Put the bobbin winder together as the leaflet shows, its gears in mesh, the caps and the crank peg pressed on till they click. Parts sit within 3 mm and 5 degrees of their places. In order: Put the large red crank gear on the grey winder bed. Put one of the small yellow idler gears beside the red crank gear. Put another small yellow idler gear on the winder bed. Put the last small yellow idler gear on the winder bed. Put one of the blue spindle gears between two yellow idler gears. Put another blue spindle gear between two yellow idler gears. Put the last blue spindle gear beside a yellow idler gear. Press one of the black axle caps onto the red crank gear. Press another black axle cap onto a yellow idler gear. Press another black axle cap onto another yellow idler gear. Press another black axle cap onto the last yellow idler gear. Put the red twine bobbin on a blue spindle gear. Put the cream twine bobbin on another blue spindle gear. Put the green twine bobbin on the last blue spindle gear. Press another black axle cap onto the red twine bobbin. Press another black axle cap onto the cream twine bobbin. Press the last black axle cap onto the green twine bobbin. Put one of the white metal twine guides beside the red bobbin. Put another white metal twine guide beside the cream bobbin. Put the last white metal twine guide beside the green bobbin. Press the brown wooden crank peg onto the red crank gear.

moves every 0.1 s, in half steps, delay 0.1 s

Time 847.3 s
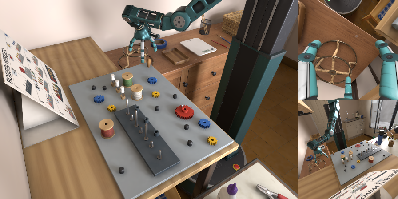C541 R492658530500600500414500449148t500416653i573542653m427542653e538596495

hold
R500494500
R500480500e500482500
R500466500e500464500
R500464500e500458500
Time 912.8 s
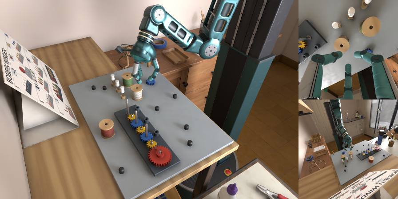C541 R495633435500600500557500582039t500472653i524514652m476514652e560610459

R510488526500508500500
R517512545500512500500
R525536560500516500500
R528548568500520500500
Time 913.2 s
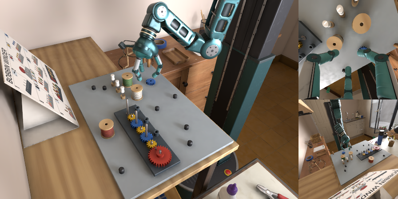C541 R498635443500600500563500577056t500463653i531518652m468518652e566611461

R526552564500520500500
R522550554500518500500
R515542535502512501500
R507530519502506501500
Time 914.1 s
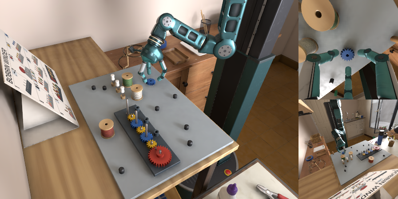C541 R504647456500600500573500568057t500463653i532518652m468518652e579611461

hold
R500514500
R498528499
R500526500
R500514500
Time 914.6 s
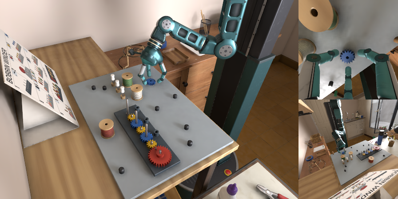C541 R503651456500600500573500568057t500463653i532518652m468518652e580611461

R500506500500500500500
hold
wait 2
Rt500506500i495497500m505497500
Ri492495500m509495500
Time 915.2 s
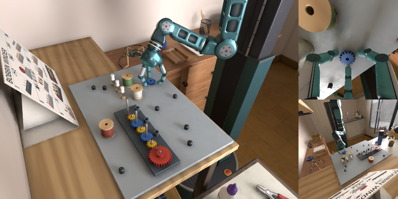C541 R503652456500600500573500568057t500463653i532518652m468518652e580611461

Rt500506500i496498500m504498500
Rt500505500i496498500m504498500
Rt500503499i497498499m503498499
Rt500506498i493496498m507496498
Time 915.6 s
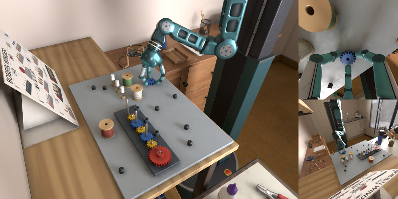C541 R503652456500600500573500568042t500471653i525515652m474515652e580611461

Rt500508497i490494496m511493496
Rt500509497
R497484492500498500500
R491458481500496500500m510494496
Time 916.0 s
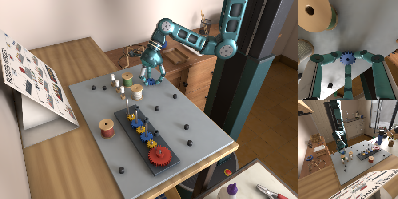C541 R504652456500600500573500568039t500471652i523513651m476514652e579611461

R483438459500494500500
R473432435500490500500
R464436415500488500500
R460446405500488500500
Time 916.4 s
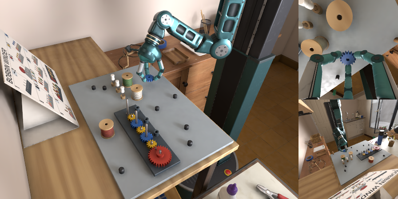C541 R499639445499600500569500573039t500471652i523513651m476514652e568611461

R460456400498490499500
R459464398498492499500
R458468395
R458472395
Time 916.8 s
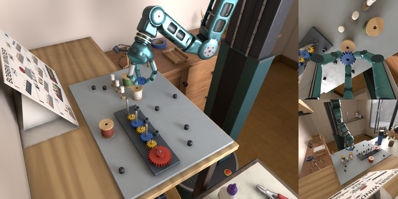C541 R490630424500600500564500577039t500471652i523513651m476514652e552608454

R461476403i493495497m509493496
R463482413m509493496
R473494435i493495497m509493496
R486506463i493495497m509493496
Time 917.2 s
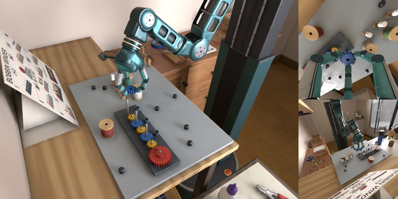C541 R482626404500600500564499577039t500471652i523513651m476514652e542603444

R495510487i493495497m509493496
R499506497i493495497m509492496
Ri493495497m509492496
Ri493495498m509492496
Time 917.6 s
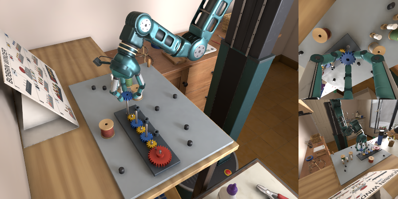C541 R481627401500600500564500577039t500471652i523513651m476514652e542603443

Ri493495498m509492496
Ri493495497m509492496
Ri493495497m509492496
Ri493495497m509492496
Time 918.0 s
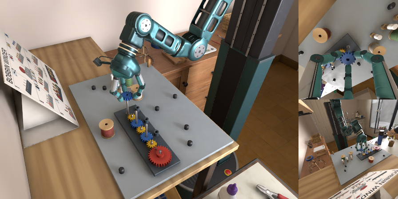C541 R481627401500600500564500577039t500471652i523513652m476514652e542603443

Ri494495497m509492496
R500502500i494495497m508492496
R499508502i494495497m508491496
R499512502500498500500i494495497m508491496
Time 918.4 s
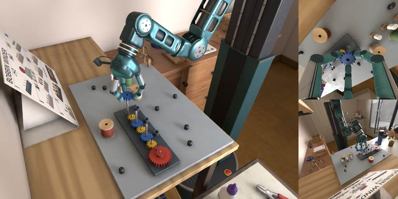C541 R481628401500600500564500577039t500471652i523513651m476514652e542603443

R500514500i494495497m508491496
R500528500i494495498m508491496
R500552500i494495498m508491496
R500570500i494495498m508491496
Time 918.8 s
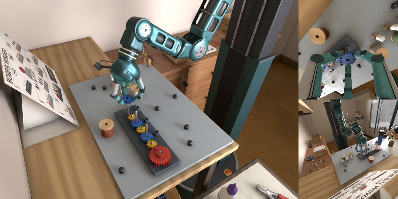C541 R481634401500600500563500578039t500471652i523513652m476514652e544604445

R500576500i494494497m508491496
R500562500i494494497m508491496
R502536501500500500500i494494497m508491496
R500514500i494494498m508491496
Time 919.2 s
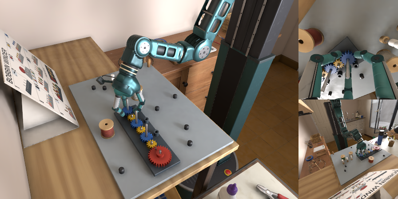C541 R481647401500600500563500578039t500471652i523513652m476514652e547605446

R500504500i495494498m508491496
Ri495494498m508491496
Ri494494497m508491496
Ri494494497m508491496
Rt500505498i497497498m504495498
Rt500499500i500500501m501500500
